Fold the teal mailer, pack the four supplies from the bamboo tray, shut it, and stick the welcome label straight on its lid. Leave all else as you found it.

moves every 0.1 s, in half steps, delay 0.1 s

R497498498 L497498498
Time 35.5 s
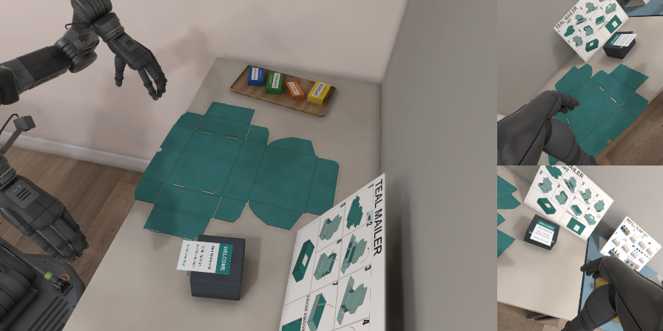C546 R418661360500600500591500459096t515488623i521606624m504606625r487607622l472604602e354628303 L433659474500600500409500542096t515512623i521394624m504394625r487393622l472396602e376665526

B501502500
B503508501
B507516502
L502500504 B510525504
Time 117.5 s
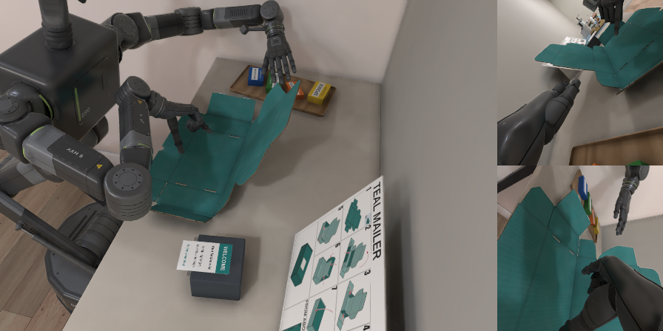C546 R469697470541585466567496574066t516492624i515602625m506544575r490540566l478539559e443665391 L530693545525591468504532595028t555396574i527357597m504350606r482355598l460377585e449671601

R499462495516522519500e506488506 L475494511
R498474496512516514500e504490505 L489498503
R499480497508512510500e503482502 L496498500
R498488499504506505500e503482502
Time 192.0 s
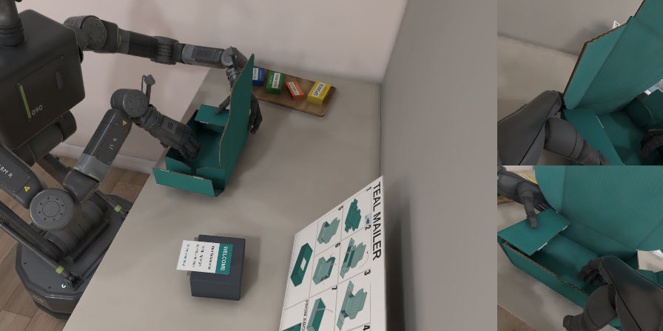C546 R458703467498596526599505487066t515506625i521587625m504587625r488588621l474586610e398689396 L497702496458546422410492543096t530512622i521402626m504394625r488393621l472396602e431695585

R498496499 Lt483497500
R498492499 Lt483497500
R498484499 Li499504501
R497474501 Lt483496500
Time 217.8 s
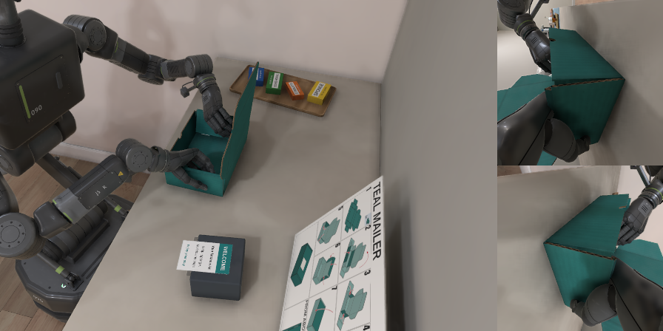C546 R478710439574562473526511596005t515532623i521552625m504551625r487550621l472551609e382691378 L494709495575563478526502596023t514470623i521430625m504434624r488434622l472432609e420711578

L500510507513500494500t502486496i500514497m500506499r500503500l500503500
L501510505510500495500t502486496i500515496
L500510504506500494500t502485495i500516496m500506498r500502500l500502500
Lt502484495i500516496m500507498r500502500l500502500
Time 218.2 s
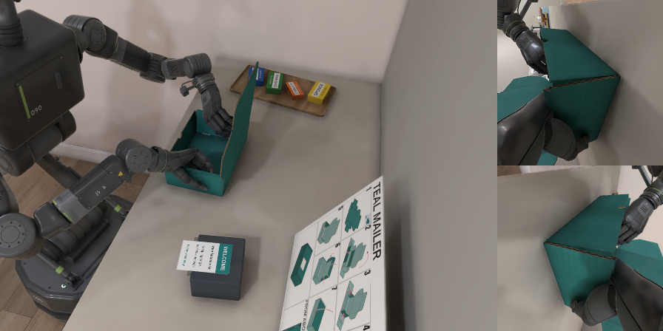C546 R478710439574562473526511596005t515532623i521552625m504551625r487550621l472551609e382691378 L494709495576563483526495596018t514467623i521432625m504436624r488437622l472435609e422709579

Lt502483495i500517496
Lt503482494i499517495
L501508505t503481493
Lt503480492i499517494m501507497
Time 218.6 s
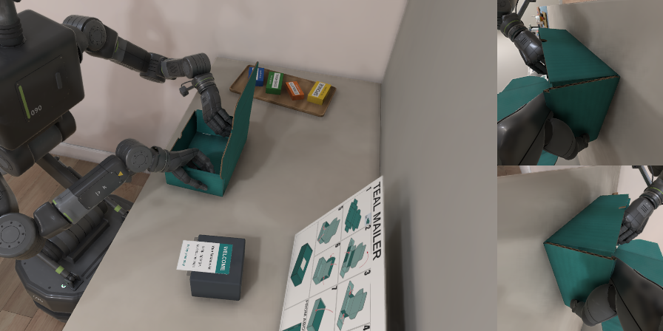C546 R478710439574562473526511596005t515532623i521552625m504551625r487550621l472551609e382691378 L494709496576563483526494596017t514467623i520433625m504437625r488439622l472437609e422709579

Lt503479492i500518494
hold
Lt503483494i500515496m500506498
L501512503t501493498i500506499m500502499
L501516503t500501500i499500500m500499500
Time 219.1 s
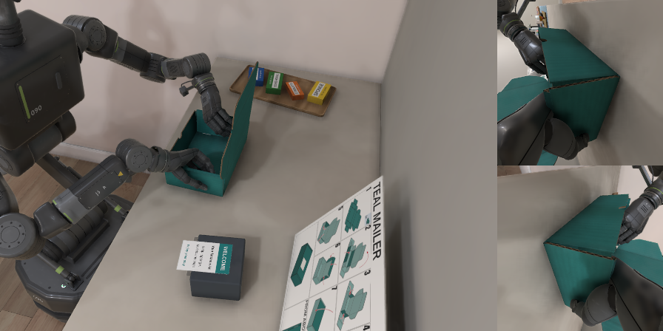C546 R478710439574562473526511596005t515532623i521552625m504551625r487550621l472551609e383691378 L494709496576563484526494597017t514466623i521433625m504437625r488439622l472437609e422709579

L500522500t500501500i500499500m500499500r500498500l500498500
L500528500t500502500i500498500m500498500r500497500l500497500
L499536497t501502500i500498500m500498500r500496500l500496500
L500542496t501506500i500495500m500494500r500494500l500494500
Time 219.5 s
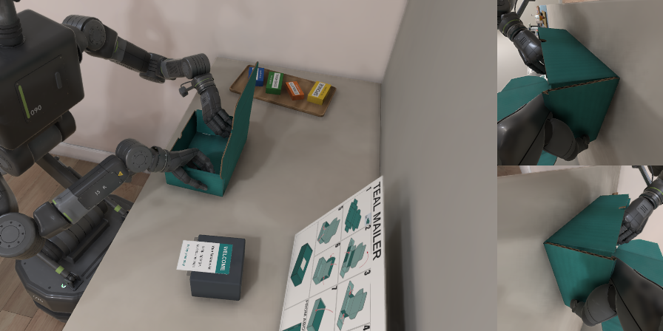C546 R478710439574562473526511596005t515532623i521552625m504551625r487550621l472551609e383691378 L494710495576563484525494597022t513469623i520430626m504434625r488436622l472434609e422710578

L500546496t502508500i500495499m500494500r500492500l500492500
L501548494t501508501i501497500r500493500
Lt501506501i501501500
L504542498t501504501
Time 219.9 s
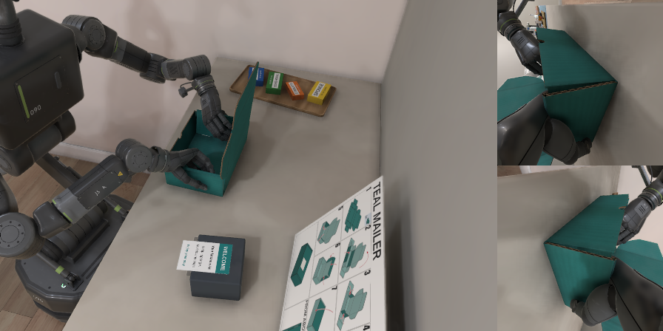C546 R478710439574562473526511596005t515532623i521552625m504552625r487550621l472551609e383691378 L493712495574566485525494597036t515478624i521425625m504428625r488428622l472427609e423710577

Li500502500
hold
L507538497
Lt501499500
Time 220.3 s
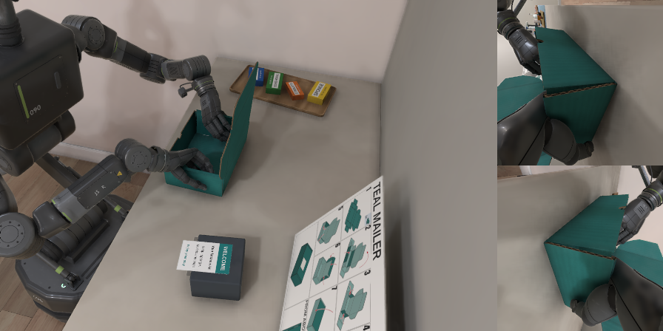C546 R478710439574562473526511596005t515532623i521552625m504551625r487550621l472551609e383691378 L493712495573567486525493597038t515481624i521428625m504428625r488427622l472426609e423710577

hold
Lt500498500
hold
Lt500499500i500505500m500504500r500505500l501506500
L507536497
L507532497i500505500m500504500r500505500
L507526500i500505500m500504500r500505500l500505500
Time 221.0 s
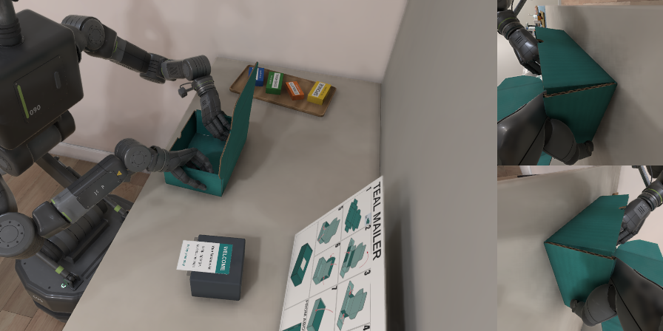C546 R478710439574562472526511596005t515532623i521552625m504551625r487550621l472551609e382691378 L493712495573567485525493597034t515480624i521432625m504431625r488432622l473431609e423710577

L508518502i500505500m500504501r500505500l500505500e467518504
L509508505i500500499m500504501r500505500
L509500505i500500499m500505500r500505500l500504500
L509494508m500506500r500505500l500504500
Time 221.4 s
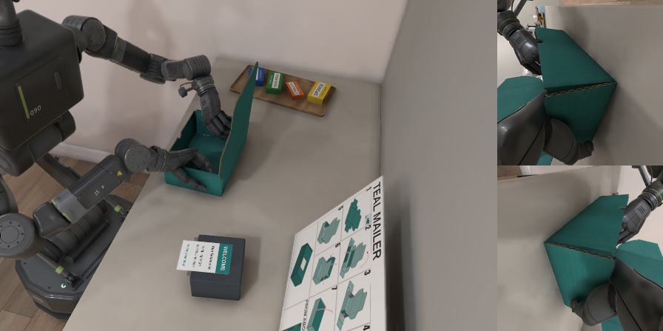C546 R478710439574562473526511596005t515532623i521552625m504551625r487550621l472551609e383691378 L493711495574566485525493596031t515480624i521433625m504436626r488437622l473436609e422710578

L508492507t500498500i500499500m500501499r500502500l500502500
Lt501485497i500506499m500503498
Lt502471492i499513497m500507496l500499500
L503500502t504463486i499519494m501511496
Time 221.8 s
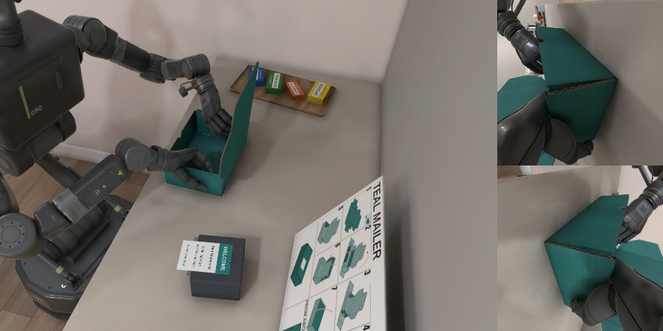C546 R478710439574562472526511596005t515532623i521552625m504551625r487550621l472551609e383691378 L494710496576563485525493597022t516473623i521434625m504438625r488440622l473439609e421710578

Lt503473488m501509496
Lt503472488i500519494m501512496r500503500l500503500
Lt503472487i500519493m500513495r500504500l500504500
L502502501i499519493r500504500l500504500
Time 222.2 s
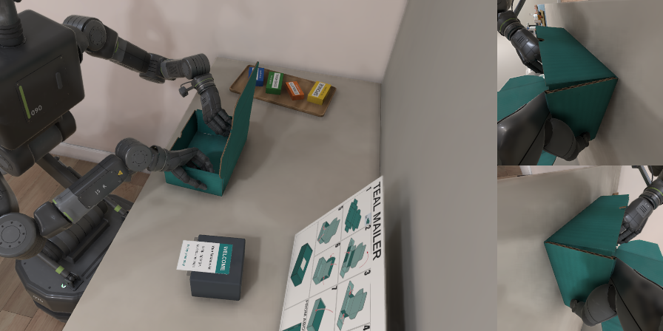C546 R478710439574562472526511596005t515532623i521552625m504551625r487550621l472551609e383691378 L494710496577562485525493597012t517466622i521438625m504440625r488441622l472440609e421710578

Lt502470486i498519493m500513495r500504500l500504500
Lr500505498
hold
Lt503469486r501505498
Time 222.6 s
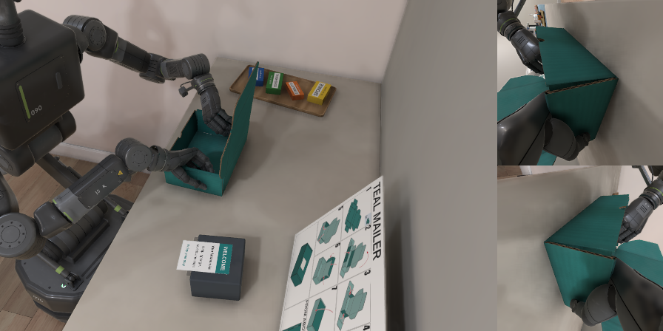C546 R478710439574562472526511596005t515532623i521552625m504551625r487550621l472551609e383691378 L494710496577563485525493597010t516466623i520440625m503442625r487444622l472444609e421710578

hold
hold
hold
hold
hold
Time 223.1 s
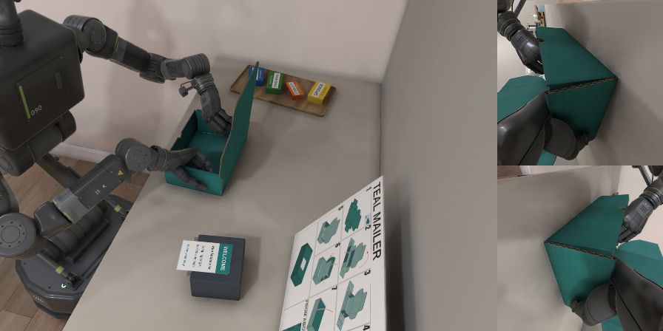C546 R478710439574562472526511596005t515532623i521552625m504551625r487550621l472551609e383691378 L494710496577563485525493597010t516466623i520440625m503442625r488445622l472445609e422710578

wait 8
Rt503522492i499489495m500494497r501498499 L503502502
R501518491t504531486i498484492m501492495r501497499 L504500505
Rt504532485m501491495 L505498508
R499518490t504534484i497481491m501489495l500498500 L505496510
Ri494483492r500497498 L506496513
L506496513t502471486m502513494r500505498
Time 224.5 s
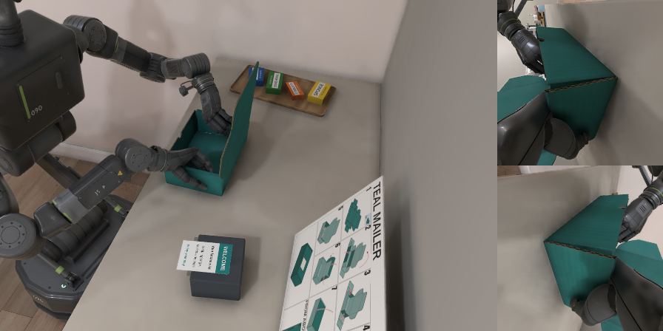C546 R478710439574562473526511596004t515533623i521552625m505551625r488550621l472549609e382691378 L494710497576563485525493597009t516464623i521440625m503442625r488444622l472445609e422709579

Ri498481491
L507496511t503471486m501512495
hold
hold
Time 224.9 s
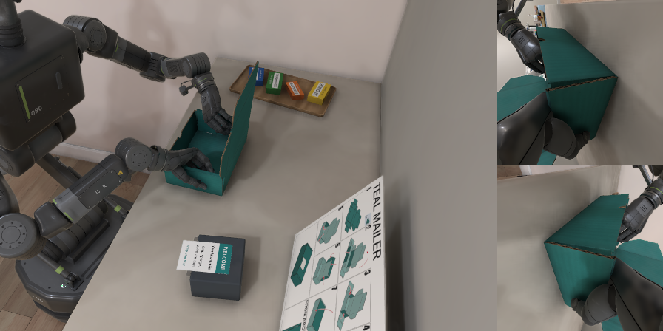C546 R478710440574562473526511596004t515534623i522553625m505551625r487550621l472549609e383691378 L494709497576563485525493597008t517464622i521440625m504441626r487444622l472445609e421709579

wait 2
L506498506
L506500506496504495500
L506506506
L505510508
L505514508
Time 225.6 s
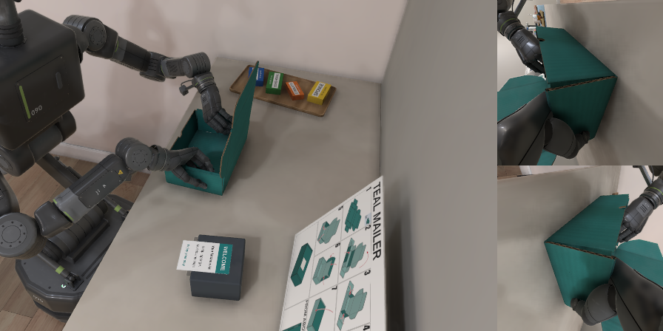C546 R478710440574562472526511596004t515534623i522553625m505552625r487550621l472549609e383691379 L494710497576563485525493597008t516464622i521440625m504442626r487444622l472445609e421709580

L505520508
L505524508
L505528508
L506530506
L506532506
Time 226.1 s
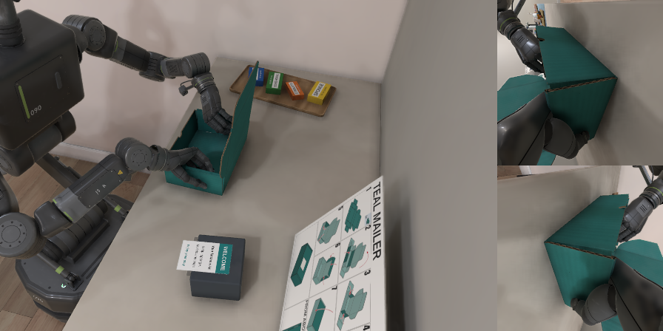C546 R478710440574562472526511596004t515534623i522553625m505552625r487551621l472549609e383691379 L494710497576563486524493597008t516464622i520440625m504442626r487444622l472445609e421709579

hold
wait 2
R503518490 L505534503t502485494i500509497m501506497r501503499
R501518494 L504536500t501500500i500500501m500501500r500501500
R502518497 L504540498t500501500i500499500m500499500r500499500l500499500
